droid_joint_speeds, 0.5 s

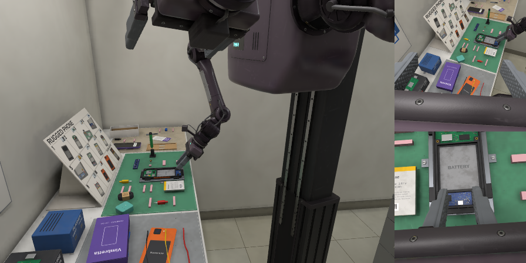R joints -5 72 -96 97 57 -26 -100, 188 -420 51, 62 -17 -77, -23 -97 2, 31. L joints -24 71 49 135 -62 43 -120, 353 173 556, 15 -88 -45, -99 -11 -13, 110. Torso joints 934. Base. Camera 452 546 562, -32 -89 -34, -94 34 0

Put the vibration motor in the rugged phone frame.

[0.01, 0.06, 0.02, 0.03, 0.00, 0.00, 0.04, 0.61, 0.00, 0.00, 0.00, 0.00, 0.00, 0.00, 0.00, 0.00, 0.000, 0.000, 0.000, 0.000]
